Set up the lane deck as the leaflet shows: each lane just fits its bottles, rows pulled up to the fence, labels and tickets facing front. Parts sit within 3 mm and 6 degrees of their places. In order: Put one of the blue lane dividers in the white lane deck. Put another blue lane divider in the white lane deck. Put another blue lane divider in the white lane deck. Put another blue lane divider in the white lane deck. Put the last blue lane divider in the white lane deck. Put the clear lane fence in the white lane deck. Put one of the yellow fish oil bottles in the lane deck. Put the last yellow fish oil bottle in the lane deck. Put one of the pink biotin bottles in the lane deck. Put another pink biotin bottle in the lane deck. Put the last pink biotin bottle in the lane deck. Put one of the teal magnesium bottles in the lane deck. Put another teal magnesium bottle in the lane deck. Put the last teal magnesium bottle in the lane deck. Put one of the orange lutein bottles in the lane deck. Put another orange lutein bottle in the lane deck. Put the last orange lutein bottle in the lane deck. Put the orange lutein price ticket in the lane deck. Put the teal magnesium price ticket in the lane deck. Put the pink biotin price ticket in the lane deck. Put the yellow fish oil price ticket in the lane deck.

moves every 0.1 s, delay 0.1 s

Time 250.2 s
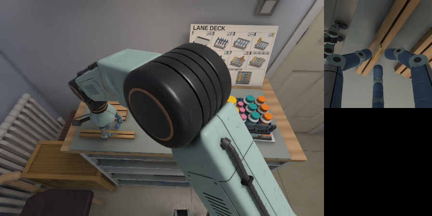C554 R446649331500600500504500600027t500479646i519511646m482511646e503540284 E503554

R502515502
R502517501
R501514500
R500508500
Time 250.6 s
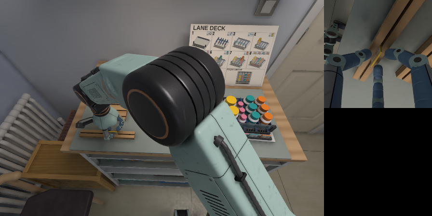C554 R447655331500600500504500600027t500479646i519511646m482511646e502542285 E503554

hold
hold
Rt500505500i496498500m504498500
hold
Rt500505500i496498500m504498500
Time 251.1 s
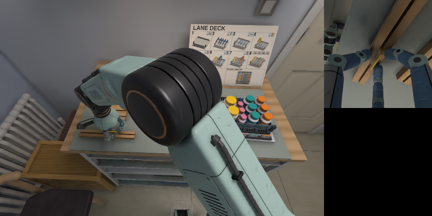C554 R447656331500600500504500600026t500480646i518511646m482511646e502543286 E503554

Rt500505500i496498500m504497500
Rt500505500i496498500m504497500
Rt500505500i496497500m504497500
Rt500505500i496497500m504498500
